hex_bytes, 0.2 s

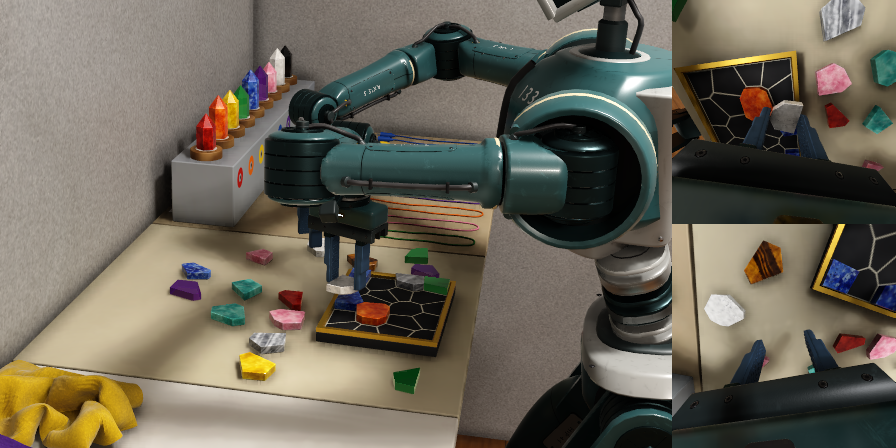R -23 643 1659, 0 100 -1, 31 -1 -95, 55. L 35 640 1473, 1 100 0, -84 1 55, 38. Base. Camera 715, 1 35 94, 100 -3 0

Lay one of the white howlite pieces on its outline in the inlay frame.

66863D8717FE81163A7FD6078A081A7F47F25B7B61800800800
